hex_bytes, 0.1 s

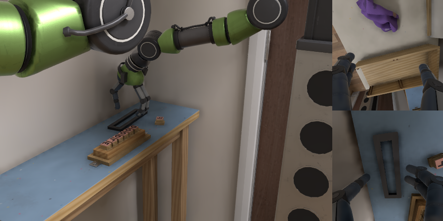R -120 445 1149, -7 100 2, 88 8 -46, 70, tips 0 -44 144, 12 45 146, -12 41 143. L -378 265 294, -4 100 0, -64 -3 77, 126, tips 0 75 145, 12 -74 147, -12 -74 147. Base. Camera 484, 0 37 93, 100 0 0

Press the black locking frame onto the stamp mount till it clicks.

7FF8008167F67F87F78918008008008007F57F2800800800800800800800800800000800800800800800800800800800800800800
